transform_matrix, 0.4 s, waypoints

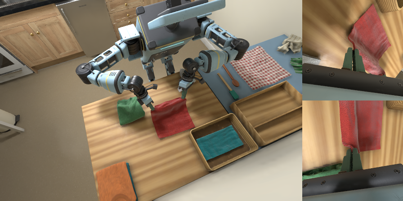R 482 -272 898, 38 26 -89, 89 15 42, 3. L 486 -55 899, 38 -25 -89, 45 -79 42, 4. Base. Camera 847 -376 1704, -45 13 -88, 36 93 -5
right matrix: -0.240 0.894 0.380 0.482 0.955 0.146 0.259 -0.272 0.176 0.425 -0.888 0.898; gripper: 0.003
left matrix: 0.809 0.449 0.379 0.486 0.557 -0.791 -0.252 -0.055 0.186 0.415 -0.890 0.899; gripper: 0.004
base: 0.000 0.000 0.000

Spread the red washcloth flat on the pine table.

right matrix: -0.238 0.884 0.402 0.444 0.958 0.144 0.249 -0.271 0.162 0.444 -0.881 0.856; gripper: 0.005
left matrix: 0.800 0.446 0.402 0.447 0.563 -0.790 -0.244 -0.055 0.208 0.421 -0.883 0.857; gripper: 0.006
